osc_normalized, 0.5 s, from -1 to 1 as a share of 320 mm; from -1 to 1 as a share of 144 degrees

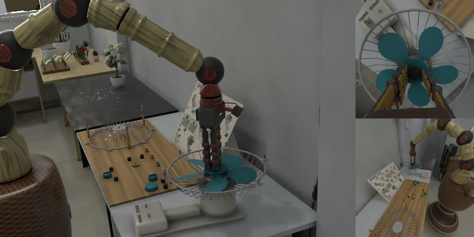R 650 -248 919, 0 1 -100, 71 70 1, 36. Base. Camera 207 -1337 1476, 28 90 -33, 94 -32 -8

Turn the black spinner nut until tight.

[0.001, -0.001, 0.000, 0.000, 0.000, 0.000, 1.00, 0.000, 0.000, 0.000]
